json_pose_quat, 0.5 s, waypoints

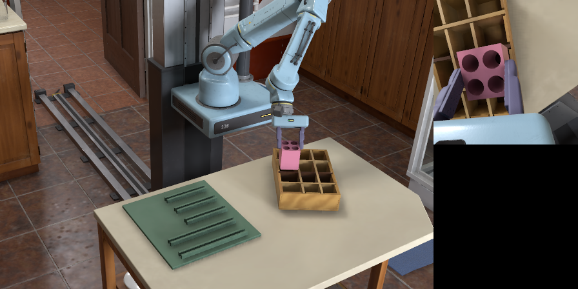R 545 -86 130, 51 -31 -80, -53 -85 0, 53. Base. Camera 1752 -1091 1029, -73 47 -50, 53 85 3
{"arm": {"position": [0.545, -0.086, 0.130], "rotation": [0.086, 0.913, -0.260, 0.303], "gripper": 0.053}, "base": [0.000, 0.000, 0.000]}

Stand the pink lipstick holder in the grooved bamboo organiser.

{"arm": {"position": [0.543, -0.085, 0.118], "rotation": [0.081, 0.914, -0.258, 0.302], "gripper": 0.043}}
